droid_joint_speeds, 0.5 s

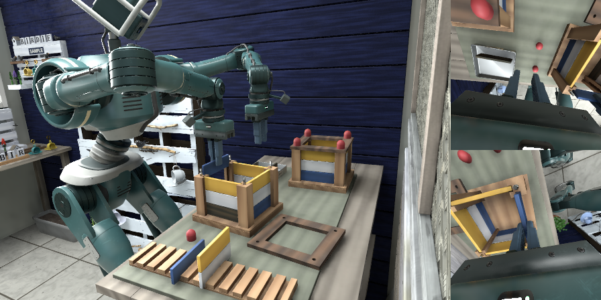R joints 100 13 -102 109 -84 77 12, 351 16 166, 0 0 -100, -99 13 0, 7. L joints 110 51 -112 115 98 -79 53, 412 212 188, 0 1 -100, -13 -99 -1, 26. Torso joints 293. Base. Camera 820 -773 451, -47 84 -27, 88 47 -6

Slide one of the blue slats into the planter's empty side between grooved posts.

[-0.18, -0.06, -0.23, -0.06, -0.24, -0.21, 0.04, 1.00, 0.01, 0.00, 0.00, 0.00, 0.01, -0.01, 0.00, 0.77, -0.004, 0.000, 0.000, 0.000]
